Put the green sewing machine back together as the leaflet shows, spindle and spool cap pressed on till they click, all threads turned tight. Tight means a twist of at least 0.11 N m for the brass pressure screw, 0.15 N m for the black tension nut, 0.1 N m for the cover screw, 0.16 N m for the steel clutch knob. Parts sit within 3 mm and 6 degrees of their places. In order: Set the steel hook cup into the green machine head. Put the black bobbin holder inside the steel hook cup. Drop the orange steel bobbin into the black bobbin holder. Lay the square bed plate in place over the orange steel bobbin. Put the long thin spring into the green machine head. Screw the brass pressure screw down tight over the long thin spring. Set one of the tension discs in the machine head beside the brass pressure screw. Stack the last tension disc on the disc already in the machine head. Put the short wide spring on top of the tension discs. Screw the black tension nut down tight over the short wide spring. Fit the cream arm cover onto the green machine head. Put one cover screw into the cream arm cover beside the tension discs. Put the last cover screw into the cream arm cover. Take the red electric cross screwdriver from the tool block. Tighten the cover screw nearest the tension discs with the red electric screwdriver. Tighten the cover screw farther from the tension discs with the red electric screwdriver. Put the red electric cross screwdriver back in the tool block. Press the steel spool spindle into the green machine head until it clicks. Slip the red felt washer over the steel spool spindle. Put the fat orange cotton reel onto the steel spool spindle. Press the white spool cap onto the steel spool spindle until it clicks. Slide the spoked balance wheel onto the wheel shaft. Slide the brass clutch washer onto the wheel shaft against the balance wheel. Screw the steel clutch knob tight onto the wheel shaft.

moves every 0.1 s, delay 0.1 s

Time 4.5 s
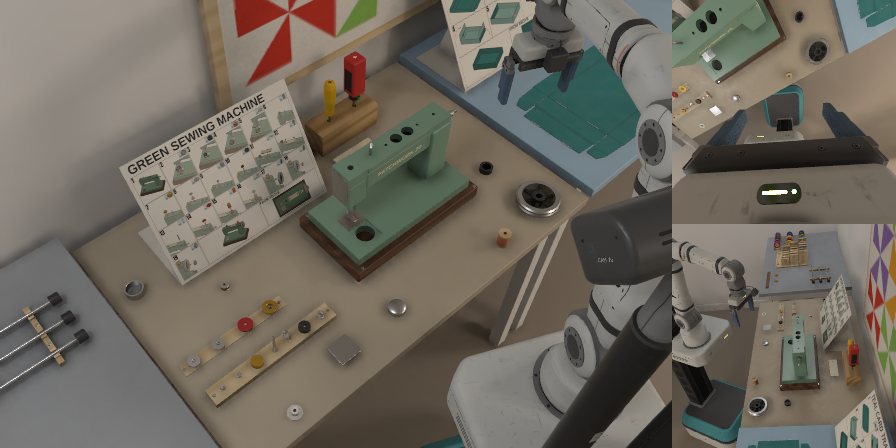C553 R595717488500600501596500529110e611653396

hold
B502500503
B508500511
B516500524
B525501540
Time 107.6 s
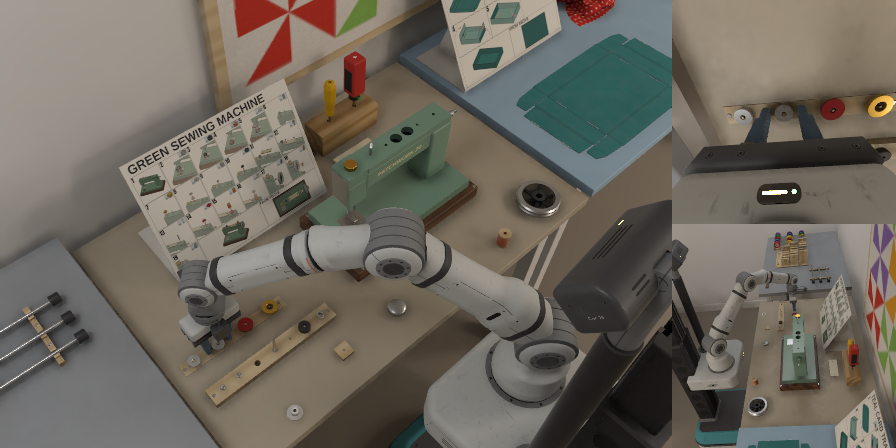C553 R443825417500600500576500566039e528729411

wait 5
R500500500500500500460
hold
hold
hold
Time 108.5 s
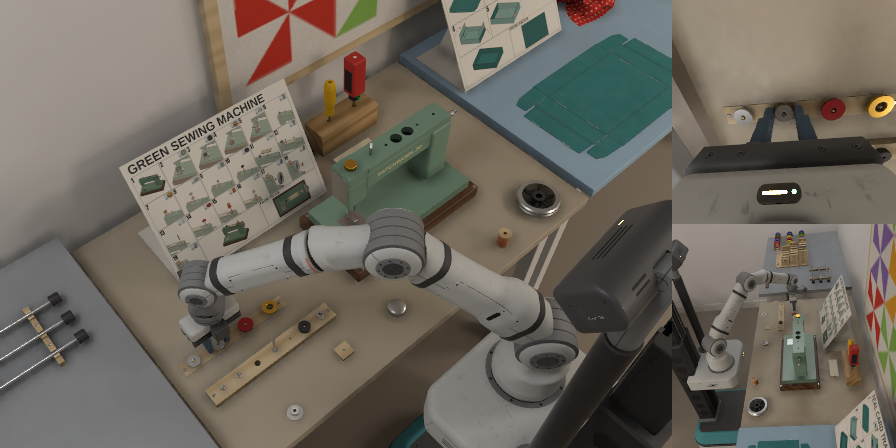C553 R443825417500600500576500566027e528729411

hold
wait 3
R501490500
R501480500
R503472503
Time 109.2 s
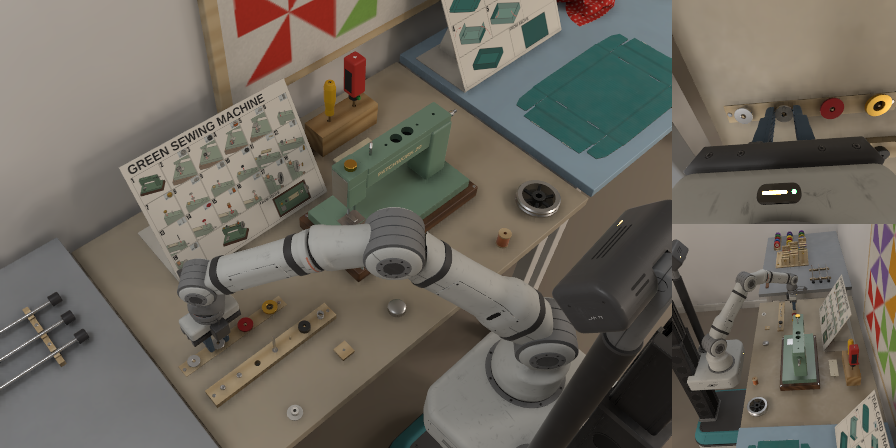C553 R443823417500600500576500566026e528729411

R507470508
R517465518
R527458528
R534457536
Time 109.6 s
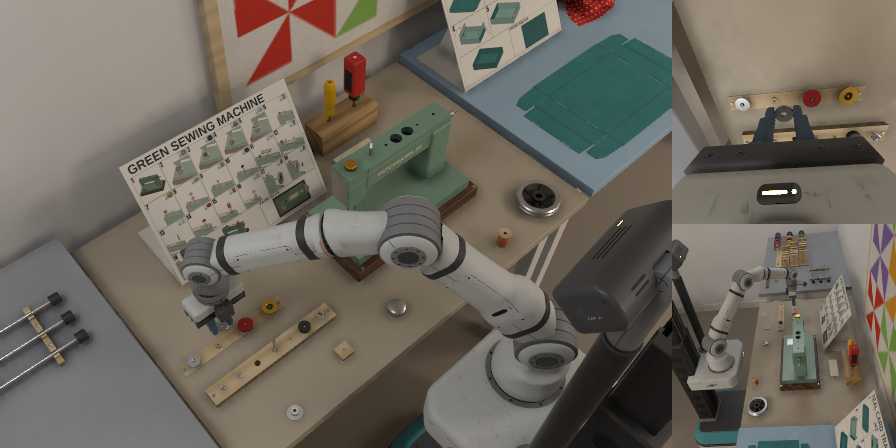C553 R448810422500600500575500566026e534723412

R537459539
R539461540
R540461541
R540462542
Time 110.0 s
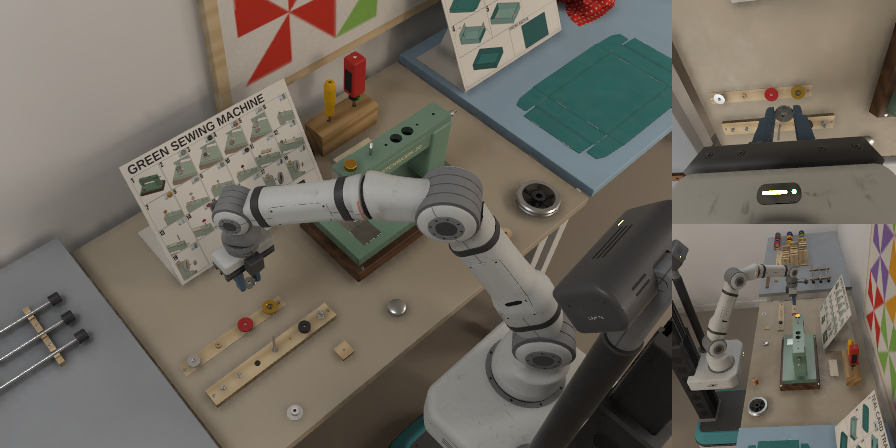C553 R463793438499600500575501566026e548711417

R540463542
R540463541
R540462541
R539461541
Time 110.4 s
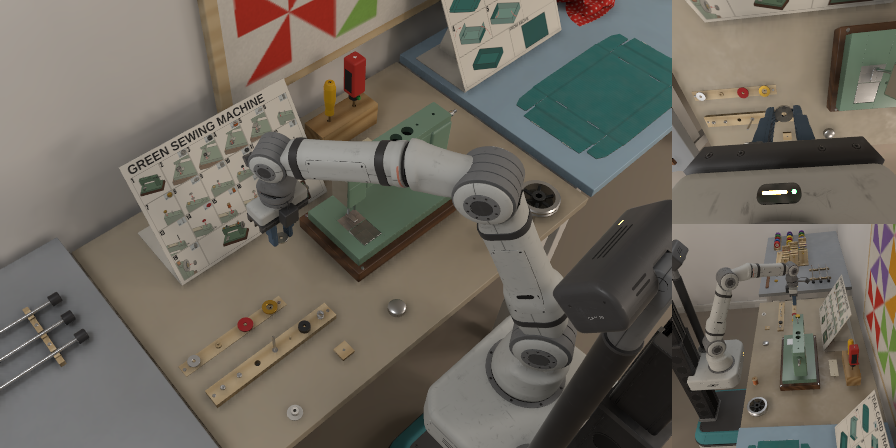C553 R479778454499600500575500566026e563704421

R539461542
R539462542
R540463542
R541467543
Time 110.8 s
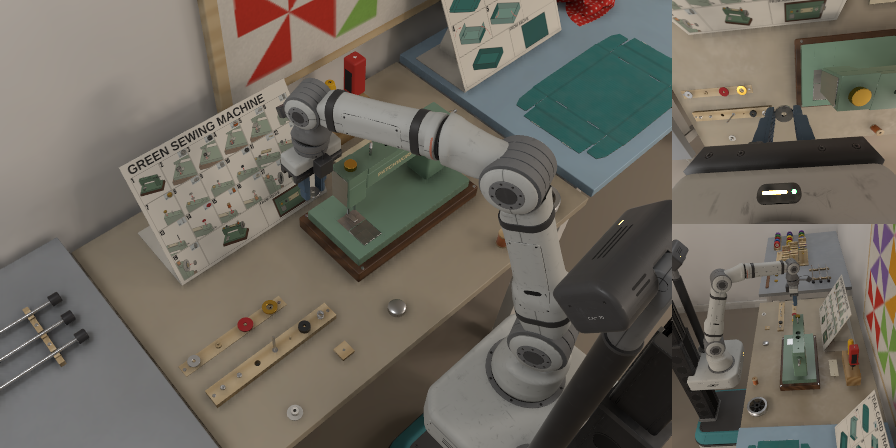C553 R495762471499600500575500566026e574700423

R543472544
R543482544
R542491542
R535501534
